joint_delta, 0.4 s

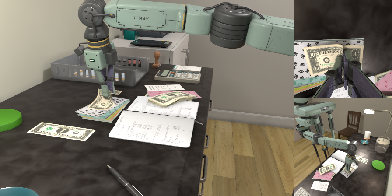R joints -79 98 -102 27 -89 98 23, 257 703 47, 24 -4 -97, 96 -14 25, 1. Torso joints 548. Camera -564 326 336, 91 27 -33, 30 -95 3

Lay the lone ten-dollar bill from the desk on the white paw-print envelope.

R589474566588560440514540
